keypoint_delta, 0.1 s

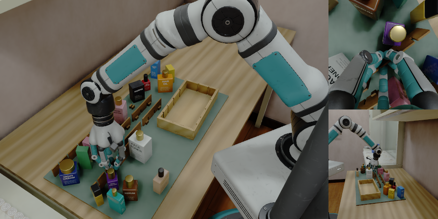R -150 740 539, 10 95 -30, -84 24 48, 15, tips 0 -10 148, 11 -3 148, 10 15 147, -11 15 147, -10 -3 149. Base. Camera 1545, 1 69 73, 100 -1 0

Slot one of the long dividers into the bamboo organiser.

R500500500487504507512497493t500504499i492502500m499497499r501498499l508502500 B500500500
